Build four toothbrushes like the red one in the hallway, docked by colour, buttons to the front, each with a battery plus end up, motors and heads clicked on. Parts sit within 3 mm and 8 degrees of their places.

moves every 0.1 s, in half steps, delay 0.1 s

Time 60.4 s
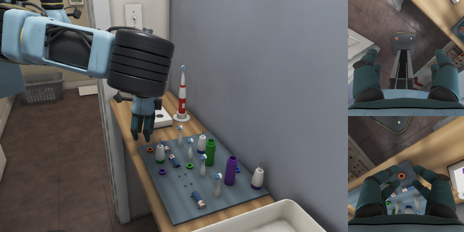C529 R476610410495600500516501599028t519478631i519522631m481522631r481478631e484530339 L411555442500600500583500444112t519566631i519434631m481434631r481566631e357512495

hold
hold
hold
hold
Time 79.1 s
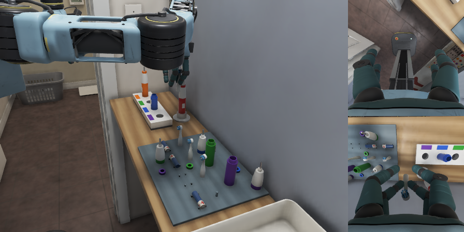C529 R497573445492599492462504592023t519480631i519520632m481510629r481489629e492527374 L411555442500600500583500444112t519566631i519434631m481434631r481566631e357511495

R433480629504506496500
R429480629504508494500e472488622
R427482629506510495500e462488619
R425482628506512495500e452486619
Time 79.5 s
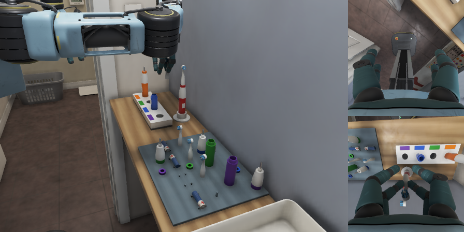C529 R487570466493600493466504594023t519480631i519520632m481510629r481489629e488526393 L411555442500600500583500444112t519566631i519434631m481434631r481566631e357511495

R426484626506514495500e442484618 Le500500500
R422484624507514493500
R420486622507514491500
R421490614507514491500
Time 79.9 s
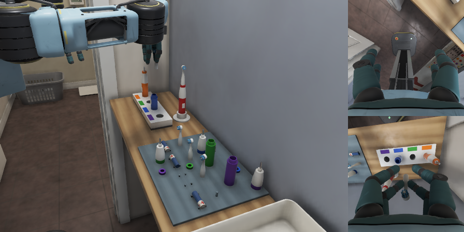C529 R475568486496600496473503596023t519480631i519520632m481510629r481489629e477523412 L411555442500600500583500444112t519566631i519434631m481434631r481566631e358511495

R425496604507514493500
R441510580506512495500
R458524553506510495500
R478524528
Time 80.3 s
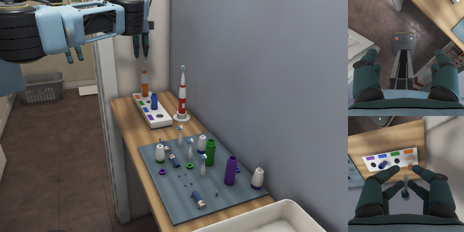C529 R464569500499600498479501598023t519480631i519520632m481510629r481489629e465523424 L411555442500600500583500444112t519566631i519434631m481434631r481566631e358511495

hold
R498506502
hold
hold
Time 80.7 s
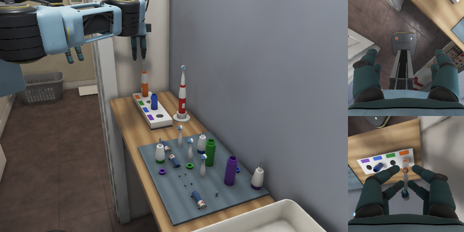C529 R463571502500600500481500598023t519480631i519520632m481510629r481489629e463524425 L411555442500600500583500444112t519566631i519434631m481434631r481566631e357511495

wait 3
R498498496
R498498494
hold
hold
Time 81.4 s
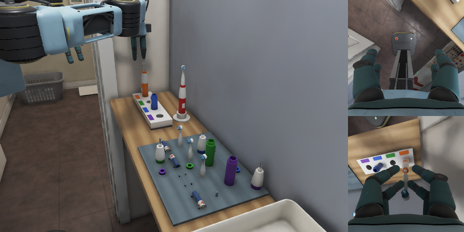C529 R463571502500600500481500598023t519480631i519520632m481510629r481489629e464524425 L411555442500600500583500444112t519566631i519434631m481434631r481566631e357511495

R498500496
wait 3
R498504498500502500500
R498510496500504500500
R498516496
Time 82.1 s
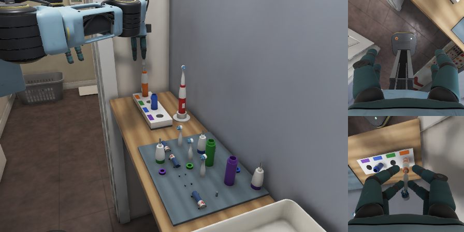C529 R463571501500600500481500598023t519480631i519520632m481510629r481489629e464524425 L411555442500600500583500444112t519566631i519434631m481434631r481566631e357511495

R498518496
R498524498
R498528498
R498530498
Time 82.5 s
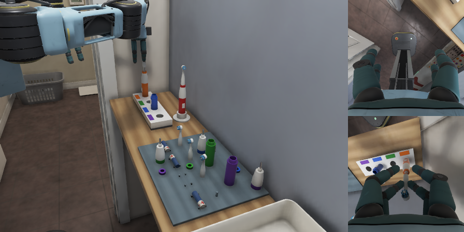C529 R463574501500600500483500598023t519480631i519520632m481510629r481489629e465526425 L411555442500600500583500444112t519566631i519434631m481434631r481566631e357511495

R498534498
R498536498
R500534498
R500534498
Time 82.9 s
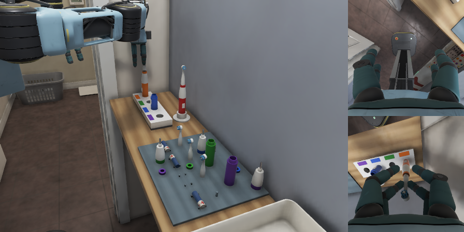C529 R463578501501600500483500598023t519480631i519520632m481510628r481489628e464528425 L411555442500600500583500444112t519566631i519434631m481434631r481566631e357511495

R500532500
R500528498
R500524498
R502516498
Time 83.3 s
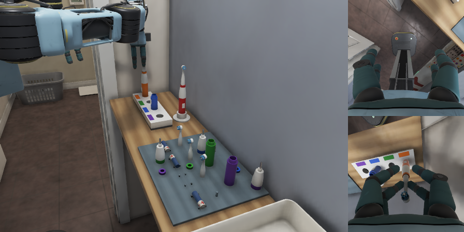C529 R463579501502600501483499598023t519480631i519520632m481510627r481489627e464528425 L411555442500600500583500444112t519566631i519434631m481434631r481566631e357511495

R502508498
R502496498
R500488498e502486498
R500482498e502482500
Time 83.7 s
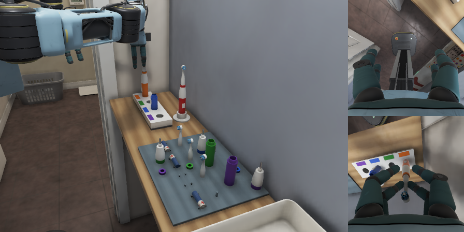C529 R463579501501600500483500598023t519480631i519520632m481510627r481489627e464528425 L411555442500600500583500444112t519566631i519434631m481434631r481566631e357511495

R498478496e500484502
R496480496e498492502
hold
hold
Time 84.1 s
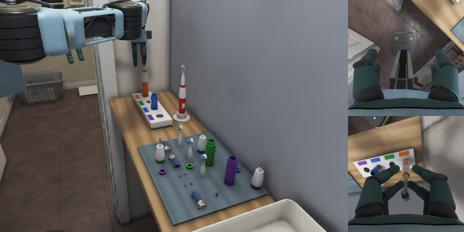C529 R463576501500600500483500598023t519480631i519520632m481510628r481489628e465526424 L411555442500600500583500444112t519566631i519434631m481434631r481566631e357511495

hold
hold
hold
hold
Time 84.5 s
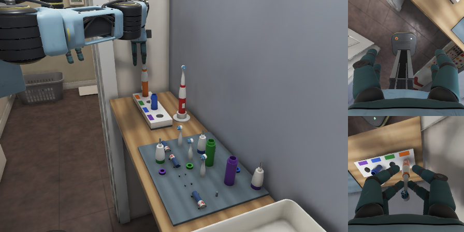C529 R463576501500600500483500598023t519480631i519520632m481510628r481489628e465526424 L411555442500600500583500444112t519566631i519434631m481434631r481566631e357511495

R498504498
R498510498
R498514498
R498512498
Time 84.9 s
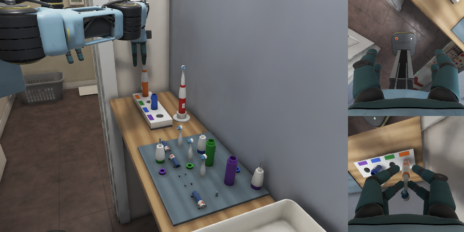C529 R463577501500600500483500598023t519480631i519520632m481510628r481489628e465526425 L411555442500600500583500444112t519566631i519434631m481434631r481566631e357511495

hold
hold
hold
Rm500500498r500500498
Rm500509498r500491498
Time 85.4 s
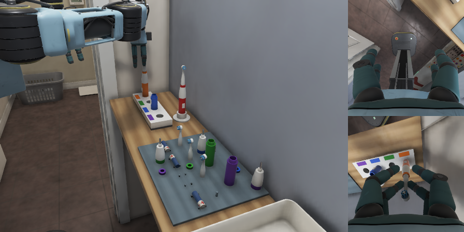C529 R463578501500600500483500598023t519480631i519520632m481510628r481489628e465527424 L411555442500600500583500444112t519566631i519434631m481434631r481566631e357511495

hold
Rm500508497r500492497
Rm500507502r500494502
Rm500502504r500498504
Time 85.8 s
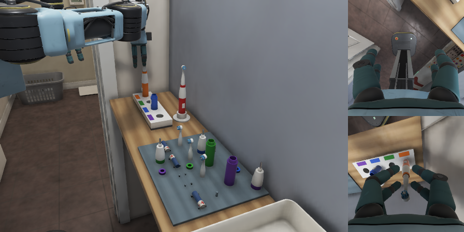C529 R463578501500600500483500598023t519480631i519520632m481519626r481480626e465527424 L411555442500600500583500444112t519566631i519434631m481434631r481566631e357511495

Rm500498503r500502503
Rm500499503r500502503
Rr500501502
Rm500501502
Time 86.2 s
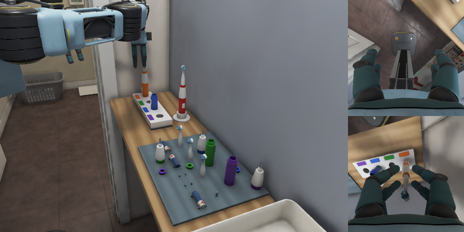C529 R463578501500600500483500598023t519480631i519520632m481520631r481480631e465527424 L411555442500600500583500444112t519566631i519434631m481434631r481566631e357511495

Rm500500501
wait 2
R487472493t500497499i500503499m500503500r500497500
R477442490t500497499
R479406490500502500500t500497500i500503500
R489388487500508500500
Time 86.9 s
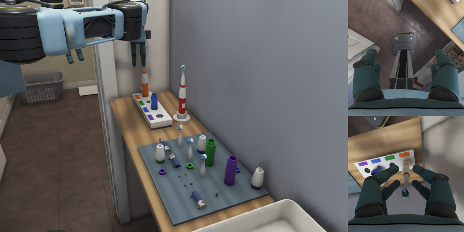C529 R462574501500600500483500598028t519478630i519522631m481522631r481478631e465524424 L411555442500600500583500444112t519566631i519434631m481434631r481566631e357511495

R513404469498530504500
R535438445497552508500e544476457
R555478414497566512500
R569506393495566512500
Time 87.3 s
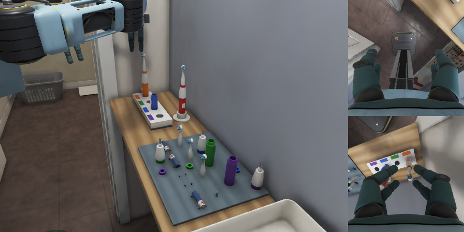C529 R464560496498600500500500600030t519477631i519523631m481523631r481477631e471520419 L411555442500600500583500444112t519566631i519434631m481434631r481566631e357511495

R574524378495564512500
R574530374495560512500
R571534371495556510500
R569534371495554508500
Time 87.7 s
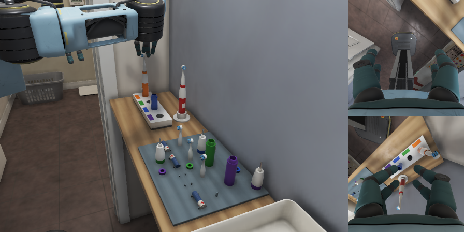C529 R476563478492600500533503594030t519477631i519523631m481523631r481477631e485524400 L412555442500600500583500444112t519566631i519434631m481434631r481566631e357511495

R569534371496552506500e544516373
R569534371496552504500
R569534371498554504500
R569532369498554504500
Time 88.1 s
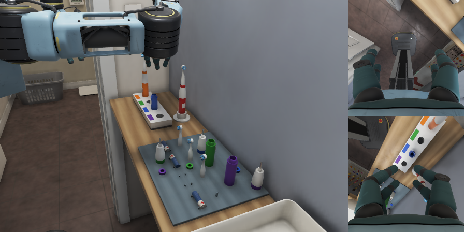C529 R487568458489599502559505581030t519477631i519523631m481523631r481477631e491527379 L411555442500600500583500444112t519566631i519434631m481434631r481566631e357511495

R569532369498554502500
R569530371498554502500
R568528373498554500500
R570526373500556500500
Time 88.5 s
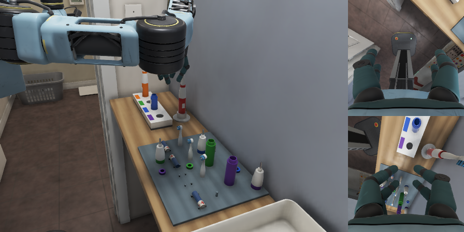C529 R499574438488599505580507560030t519477631i519523631m481523631r481477631e491528358 L411555442500600500583500444112t519566631i519434631m481434631r481566631e357511495

R570526373500558498500
R570526373500558498500
R570524373502560496500
R572522373502560496500
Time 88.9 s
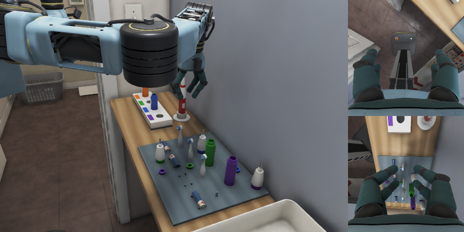C529 R511578419490599509594506532030t519477631i519523631m481523631r481477631e486527341 L411555442500600500583500444112t519566631i519434631m481434631r481566631e357511495

R574522374502562494500
R576524376502564494500
R576526378503566492500
R578528380505568492500
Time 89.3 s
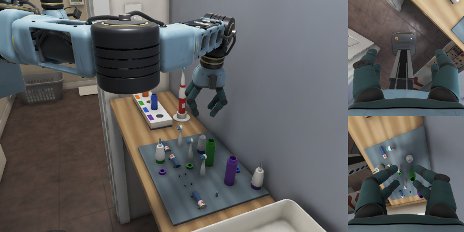C529 R524582400496599513600504499030t519477631i519523631m481523631r481477631e479524330 L411555442500600500583500444112t519566631i519434631m481434631r481566631e357511495

R575530388505568492500e473496464
R569536397505566492500
R552544422502554494500
R534548449500538496500
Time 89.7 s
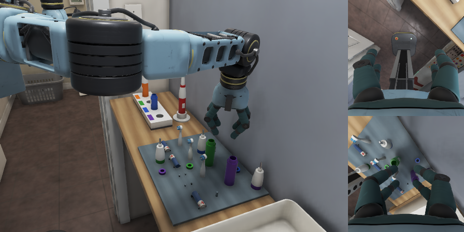C529 R537588382505599516593501463030t519477631i519523631m481523631r481477631e475523325 L411555442500600500583500444112t519566631i519434631m481434631r481566631e357511495

R516536473
R505520488500510498500
hold
hold
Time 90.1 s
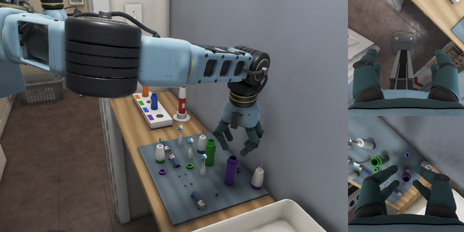C529 R540593378508599515587501451030t519477631i519523631m481523631r481477631e475523325 L412555442500600500583500444112t519566631i519434631m481434631r481566631e357511495

hold
hold
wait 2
R496498502
R496496504
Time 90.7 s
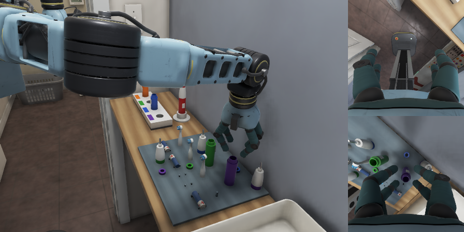C529 R540593378508598515587500451030t519477631i519523631m481523631r481477631e475523324 L411555442500600500583500444112t519566631i519434631m481434631r481566631e357511495

hold
hold
hold
hold
R490490497502492500500t500496500i500504500m500505500r500495500
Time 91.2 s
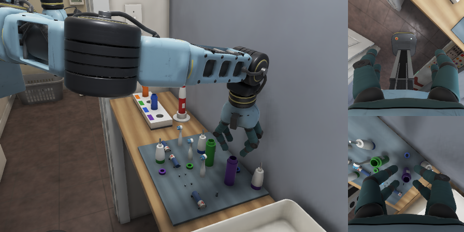C529 R540593378508598515587500451030t519477631i519523631m481523631r481477631e475523325 L411555442500600500583500444112t519566631i519434631m481434631r481566631e357511495

R484484495504486500500
R486482499502476500500i500504500
R492488501500470500500
R498504504498470500500
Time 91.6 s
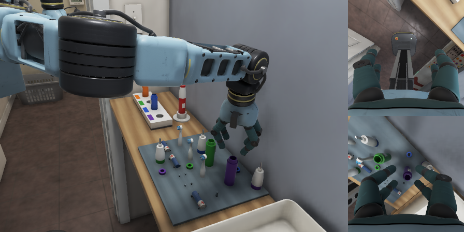C529 R539591378506598517592501460038t519473631i519527631m481527631r481473631e474523324 L411555442500600500583500444112t519566631i519434631m481434631r481566631e357511495

R502518504498476500500
R502520504
hold
hold
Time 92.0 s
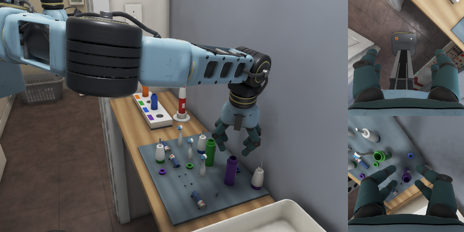C529 R539594379504598517595501470039t519473631i519528631m481528631r481472631e476523325 L412555442500600500583500444112t519566631i519434631m481434631r481566631e357511495

hold
hold
hold
R498518498500500498500
R498536498
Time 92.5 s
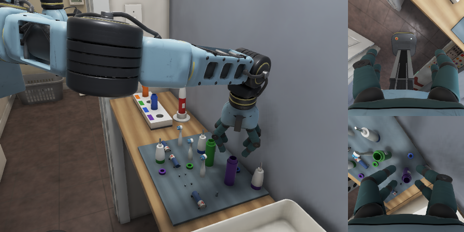C529 R539594379505598517595501470039t519473631i519528631m481528631r481472631e476523325 L411555442500600500583500444112t519566631i519434631m481434631r481566631e357511495

R498546498500502498500
R498544498
R498530498
hold
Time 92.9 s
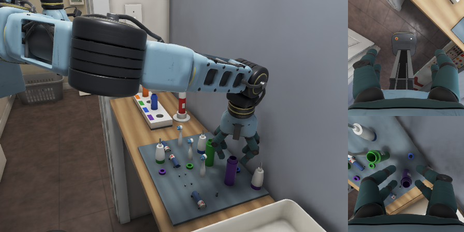C529 R539601378505598517595500470039t519473631i519528631m481528631r481472631e477524326 L411555442500600500583500444112t519566631i519434631m481434631r481566631e357511495

hold
hold
hold
Rm500496501r500504501
Rm500491498r500509498
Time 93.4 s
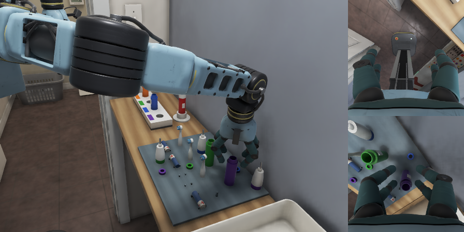C529 R539603378506598517595500469039t519473631i519528631m481527631r481473631e477524327 L411555442500600500583500444112t519566631i519434631m481434631r481566631e357511495

Rm500491498r500509498
Rm500491498r500509498
Rm500491497r500509497
Rm500491497r500509497
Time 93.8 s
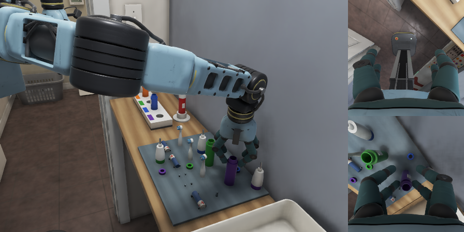C529 R539603378506598517595500469039t519473631i519528631m481520630r481480630e477524327 L411555442500600500583500444112t519566631i519434631m481434631r481566631e357511495

hold
hold
hold
R492476501498486500500
R488450503498472500500
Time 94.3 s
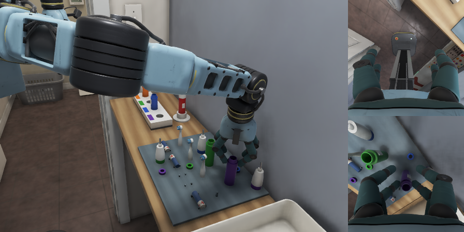C529 R539602378505598517596500471039t519473631i519528631m481520630r481480630e477524326 L411555442500600500583500444112t519566631i519434631m481434631r481566631e357511495

R473424510498450502500
R460406519498432504500
R445404532496418506500
R438406543495412508500
